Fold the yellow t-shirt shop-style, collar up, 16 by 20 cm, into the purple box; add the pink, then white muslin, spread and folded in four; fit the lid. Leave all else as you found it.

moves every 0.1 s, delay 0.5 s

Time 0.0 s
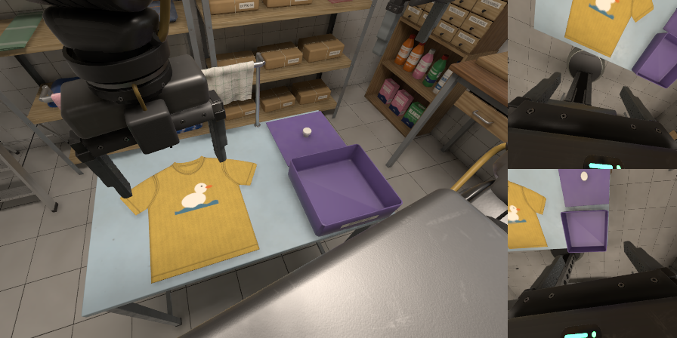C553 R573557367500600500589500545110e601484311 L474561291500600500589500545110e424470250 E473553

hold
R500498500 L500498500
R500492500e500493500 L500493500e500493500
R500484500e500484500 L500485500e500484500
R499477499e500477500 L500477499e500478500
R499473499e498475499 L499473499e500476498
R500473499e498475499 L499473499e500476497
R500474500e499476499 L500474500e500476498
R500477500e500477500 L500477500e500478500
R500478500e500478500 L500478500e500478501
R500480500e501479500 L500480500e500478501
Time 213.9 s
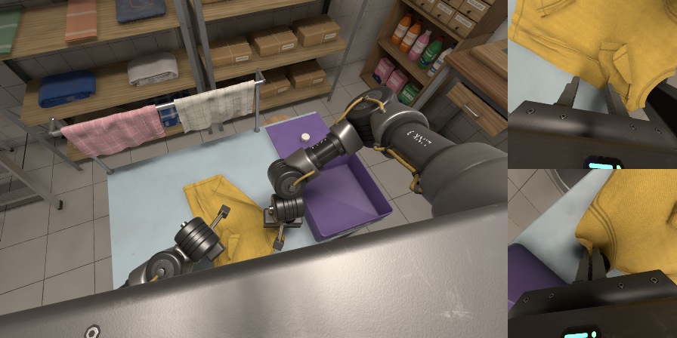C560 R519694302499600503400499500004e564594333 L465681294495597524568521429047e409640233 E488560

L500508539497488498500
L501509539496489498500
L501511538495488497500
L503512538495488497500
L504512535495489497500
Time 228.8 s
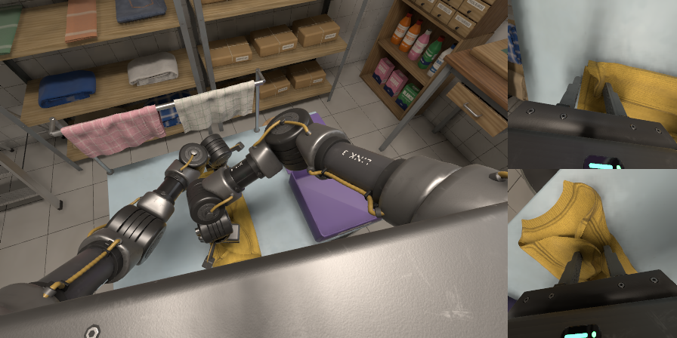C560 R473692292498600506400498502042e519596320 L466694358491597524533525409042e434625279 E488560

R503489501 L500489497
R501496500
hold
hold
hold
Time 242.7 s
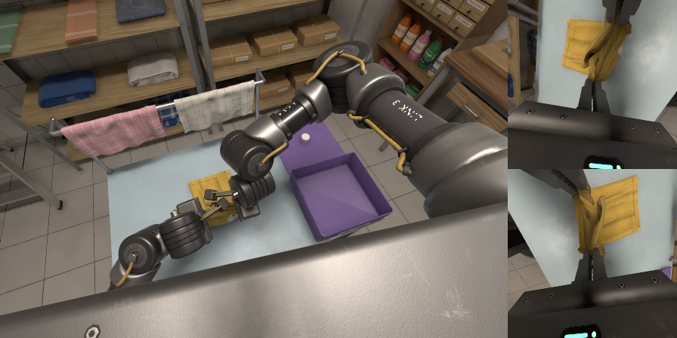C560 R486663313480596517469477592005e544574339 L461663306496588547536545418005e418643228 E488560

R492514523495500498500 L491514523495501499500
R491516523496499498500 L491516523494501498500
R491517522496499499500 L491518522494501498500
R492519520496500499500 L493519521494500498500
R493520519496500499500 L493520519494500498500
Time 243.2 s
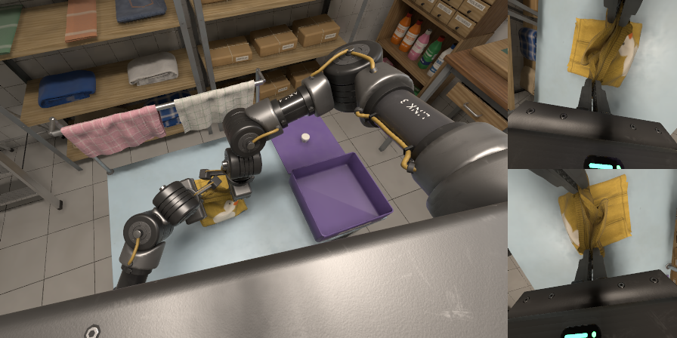C560 R481668326482598510468484593005e546575340 L456668319500592540536537415005e431644232 E488560

R494522518497500499500 L494521518494501498500
R494523517497499499500 L494522516494501498500
R494524516497499499500 L493524515494501498500
R495525514497500498500 L495524514494501497500
R496519510498500499500 L496519510495501498500
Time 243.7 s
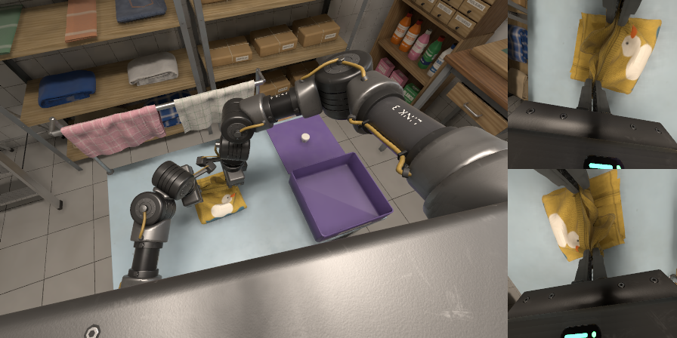C560 R477677337484599502467493594005e541579337 L452677330503595530536527411005e439642242 E488560

R497513506 L498513506497500499500
R499506504500500500500 L498506503498500500500
hold
hold
hold
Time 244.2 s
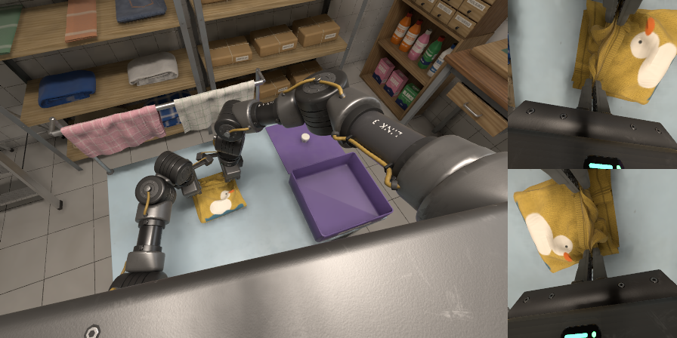C560 R474689345487599496466499594005e531586331 L449689338508598519535515408005e438639253 E488560

hold
hold
hold
hold
hold
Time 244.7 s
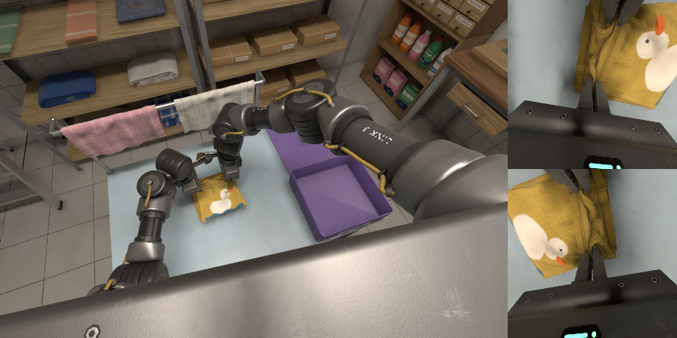C560 R474691347487599496466500594005e530587331 L449691339508598517535513407005e438639255 E488560

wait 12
R500501501500500500510 L499501501501500500510
R499502503500500500508 L499501503501500500508
R498502504501500500500 L498501505
R498501505501500500509 L498501505501500500508
R498501505501500500500 L498501505
R498501505501500500513 L499501504501499501513
R498501504501500501500 L499501505
R498500505502500501500 L498501504502500501500
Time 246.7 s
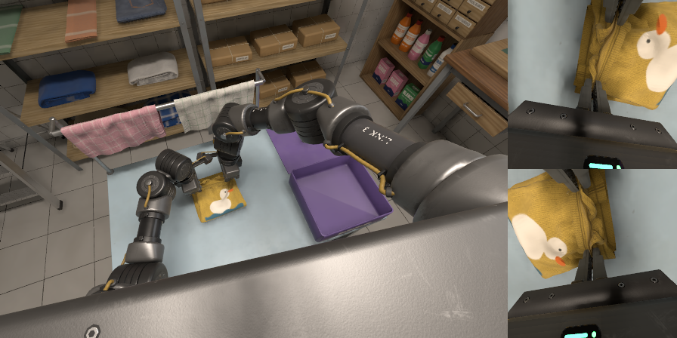C560 R473691348487599496466500594013e529587330 L448691340508598518535514407015e437638255 E488560

R498500507502501501500 L497500507503500501500
R497500509503501501503 L496500509503500501503
R496500510503501501500 L496500510503499501500
R496500510504500501500 L496500510503499501500
R496500511504500501500 L497500510503500501500
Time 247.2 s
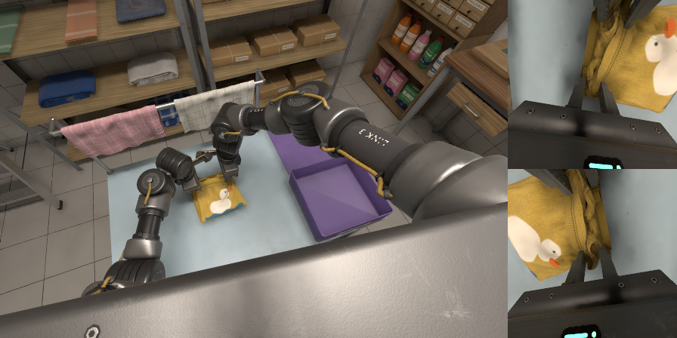C560 R473692350486599497466498594026e528587330 L448692343507598519536516408026e435638257 E488560

R497500510503500501504 L496500510503500501504
R496500510503501501500 L497500510504500501500
R496500510503501501500 L496500510504499501500
R496500510504500502500 L496500510503499501500
R496500509503500502500 L496500509503500501500
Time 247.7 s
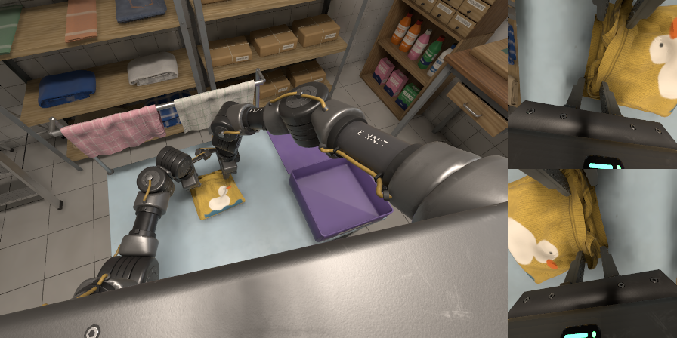C560 R471692355484599503467492594029e526588329 L446692347505597525536521409029e431637259 E488560

R498501506502500501500 L498499507
hold
hold
hold
hold
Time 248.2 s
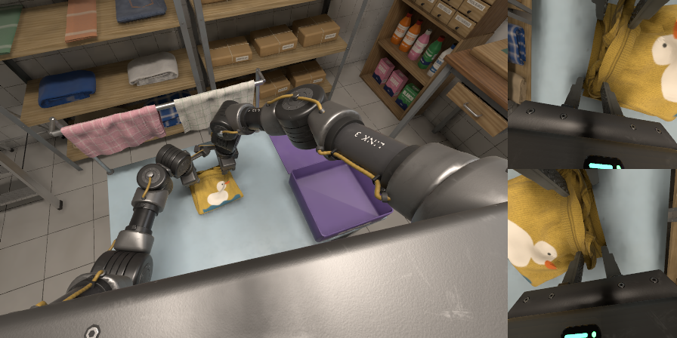C560 R469692360482598509468486594033e525588328 L444692352503595530536527411033e428636261 E488560

R500497501500501500503 L500497500501499500503
R500493501501501500500 L500494501502499501500
R499489502e504489507 L500490501503499501500
R499486501502500501500e505487510 L500487502504500502500
R499485501502500501500e508487509 L499485501504500502500
R500484502502500501503 L499484502504500502504
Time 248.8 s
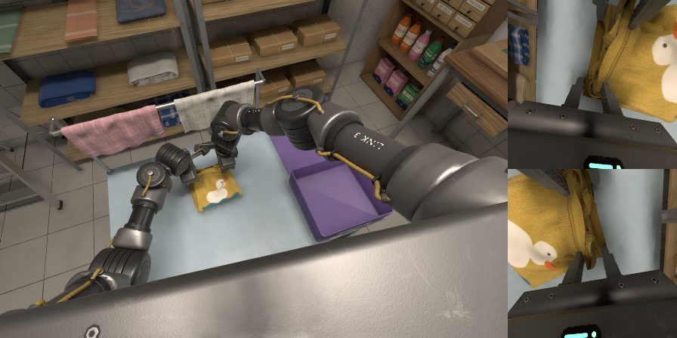C560 R469692361482598510468485594033e525588328 L443692353503595531536528411033e427636261 E488560

R500485502 L499485502504499501500
R499485502501500500500 L500486502504499501500
R499488501501500500500 L500489501503499501500
R500492500501500500500 L500492500502500501500
L499495500
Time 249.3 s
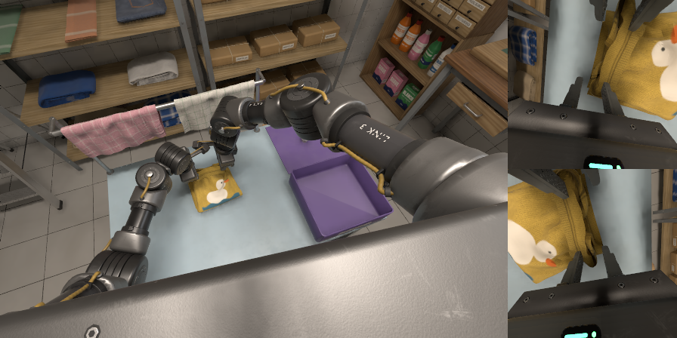C560 R468686362481597513469482593039e528583332 L443686354500593537536534413040e425636259 E488560

R500499500
hold
hold
hold
hold
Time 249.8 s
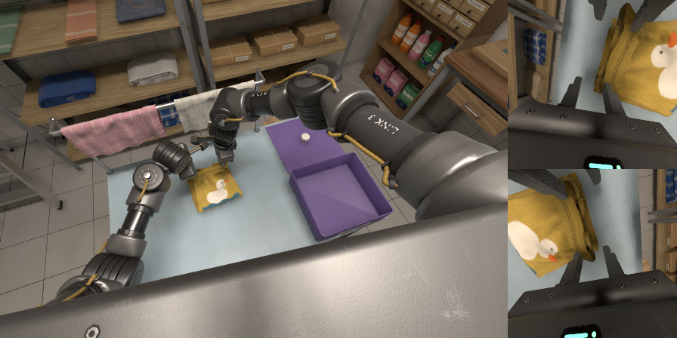C560 R468680362481597514469480593039e530579334 L443680355498591542536540416040e424637258 E488560

hold
R502499496 L503499495
R504498491500499500503 L505498489499499499500
R508497485 L508497482497499499500
R510497480499498500500 L510497477496499499500
R511497478499498500500 L511498474496499499500
R510498477499498500500 L511499474496498498503
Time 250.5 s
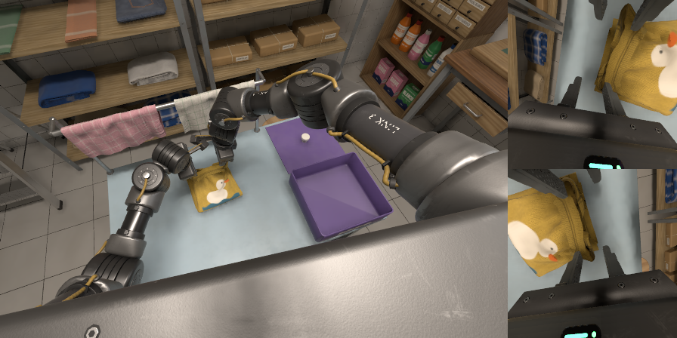C560 R468680362481597514469480593039e531579334 L443680354498591542536540415040e424637258 E488560

R510500476499498500500 L511500474495498498500
R510501476499498500500 L511501473495499498500
R510504476499498500500 L510504474495499498500
R509508476499498499500e506504500 L510508474495499498500
R509513477499498499500e504507498 L509512475495499498500
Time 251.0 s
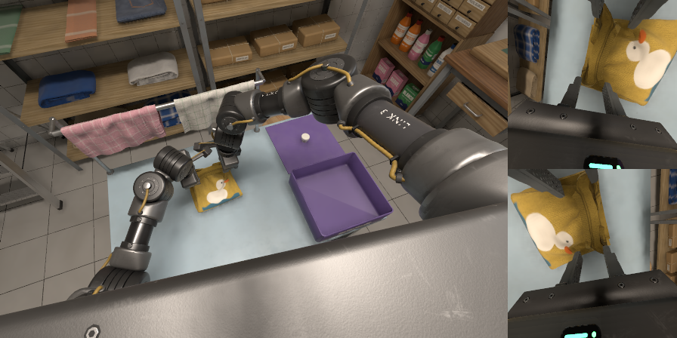C560 R472678352480597513466481592039e538578337 L448679343500593536539534414040e429640250 E488560

R507515479e504510497 L508515477495500498500
R507517480499499500500e505513496 L508517480495500498500
R507518481499499500500 L508519481495500498500
R506514487500499500500 L506514486496499498500
R504511490 L504511490
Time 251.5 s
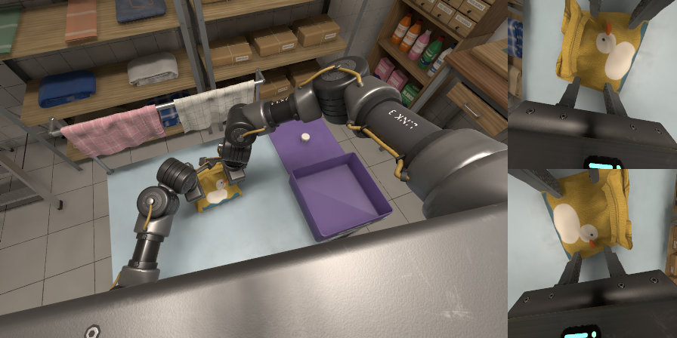C560 R477681340481597511463482591042e543580337 L453681330502596528541525412043e435642241 E488560

L501505495
R500502498
hold
hold
hold
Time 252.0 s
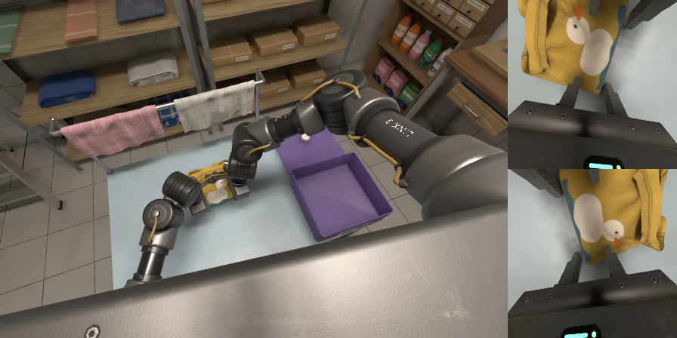C560 R480689332481598510462483591042e545586335 L456689322505598521543517411043e437643235 E488560

R500501500 L501501500
R499504500 L500504501
R499508501 L499508501
R498511501 L498510502499501500500
R498512501 L498512502
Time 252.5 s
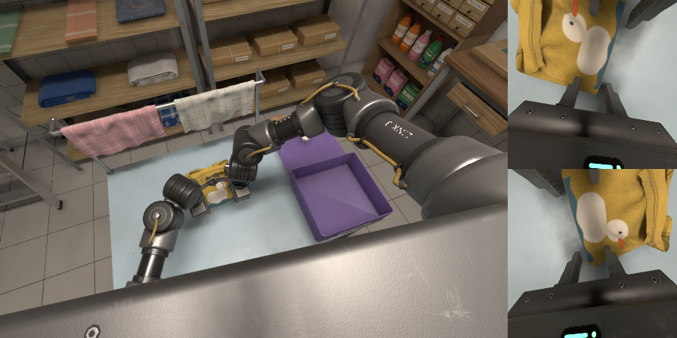C560 R480689332481598510462483591042e545587335 L456690321505598521543517411043e437643235 E488560

R498512501 L498512502
R498510501 L498511501
R498508501 L499508501
R499506501 L500506501
L500505501
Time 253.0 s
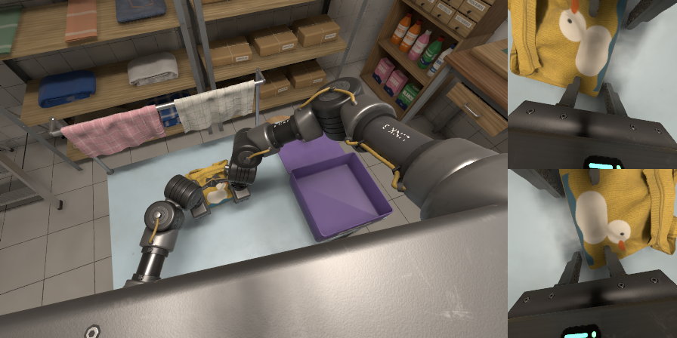C560 R480694332481598510462483591042e544590333 L456694322505598520542516411043e436643236 E488560

R500504501
R500503501 L500504500
L500503500
hold
R500502501 L500502500
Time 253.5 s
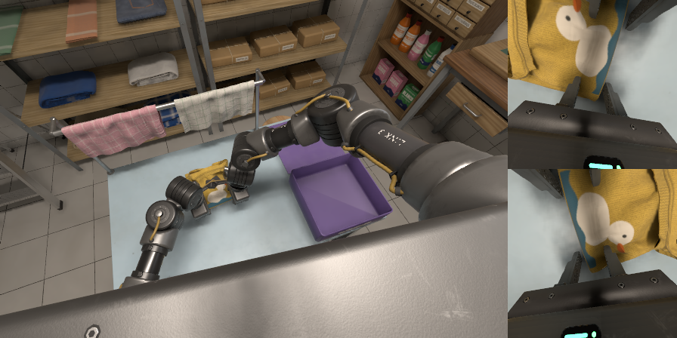C560 R479696333481598510462483591042e542592333 L455696323505598521542517411042e434643238 E488560

hold
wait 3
L499502500500500500489
hold
hold
hold
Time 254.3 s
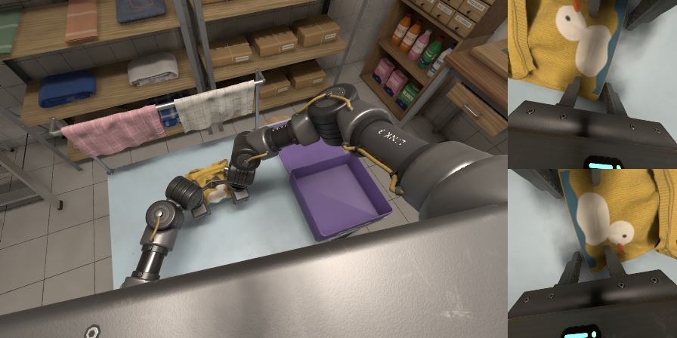C560 R479696333481598510462483591042e543591333 L455696322505598520542516411043e434643237 E488560

L500502500500500500490
hold
L500503499500500500497
hold
L500503499499500499490
hold
L501504499
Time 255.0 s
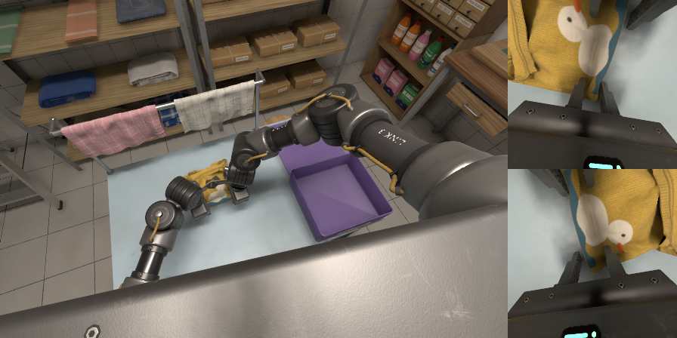C560 R479696333481598510462483591042e543591333 L455696323505598521542517411023e434643237 E488560

hold
L500504499499500500493
L500503499499500500493
hold
hold
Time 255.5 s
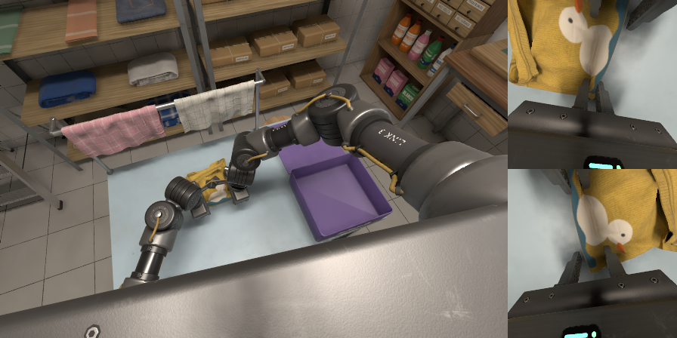C560 R479696333481598510462483591042e543591333 L455696323506598521542517411013e434643237 E488560

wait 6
L500503499
hold
hold
hold
L500504499
hold
L500503499
hold
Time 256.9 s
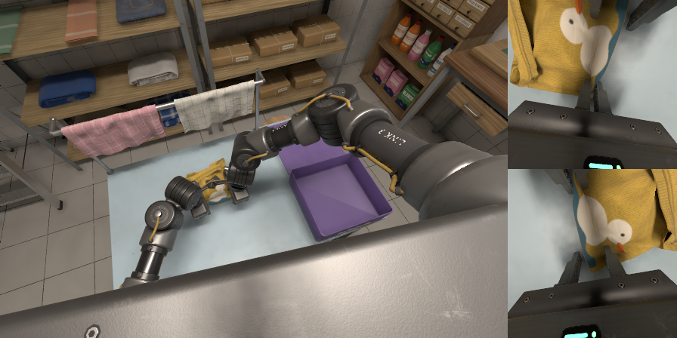C560 R479696333481598510462483591042e543591333 L455696323506598521542517411008e434643237 E488560

hold
L500504499
hold
hold
L500503499
hold
hold
L500504499
hold
hold
L500503499
hold
hold
L500504499
hold
hold
hold
L500503499
hold
L500504499
hold
hold
L500503499
hold
hold
L500504499
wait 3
L500503499
hold
hold
L500504499
hold
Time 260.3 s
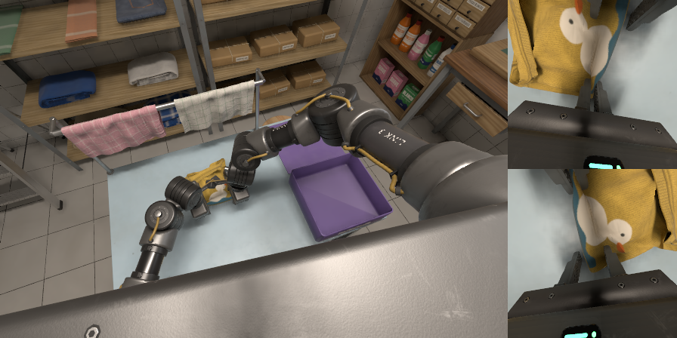C560 R479696333481598510462483591042e543591333 L455696323506598521542517411008e434643237 E488560

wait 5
R500502501500500500489
hold
hold
hold
hold
R500502499
R500503499499500500490
hold
hold
hold
R501503500500500499490
